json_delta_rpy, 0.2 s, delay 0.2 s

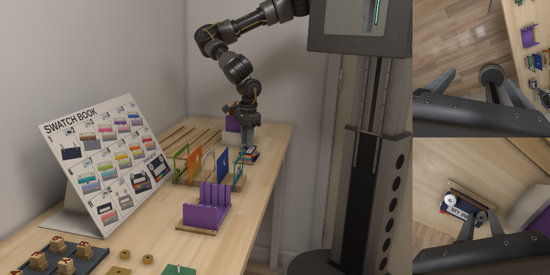R 331 -264 50, 0 0 -100, -21 -98 0, 30. L 551 350 480, 0 0 -100, 0 -100 0, 110. Base. Camera 1280 706 494, -59 -75 -30, -79 62 0

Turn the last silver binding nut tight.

{"right": {"position": {"x": -0.1, "y": -0.2, "z": -0.2}, "rotation": {"roll": -0.2, "pitch": -0.2, "yaw": 25.1}}}
